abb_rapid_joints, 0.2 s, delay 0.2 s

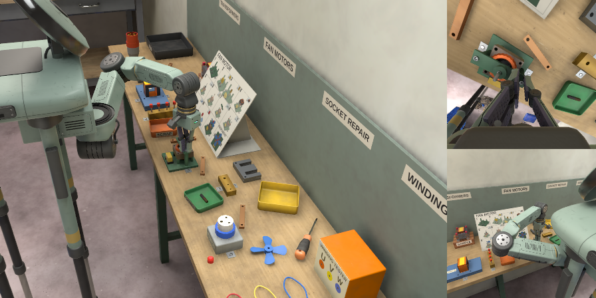R joints -75 102 66 135 65 98 84, 529 24 91, 0 0 -100, 53 -85 0, 7. Torso joints 618. Base. Camera 186 -1276 1037, 28 76 -58, 95 -32 3
MoveAbsJ [-75.3,101.6,66.1,135.3,64.6,97.8,83.9], vmax, fine, tool0;
g_MoveTo 7.3;
Set_torso [617.9];
Set_base [0.0,0.0,0.0];

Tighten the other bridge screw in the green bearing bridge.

MoveAbsJ [-74.0,101.1,66.2,135.0,64.9,98.2,137.3], vmax, fine, tool0;
g_MoveTo 0.3;
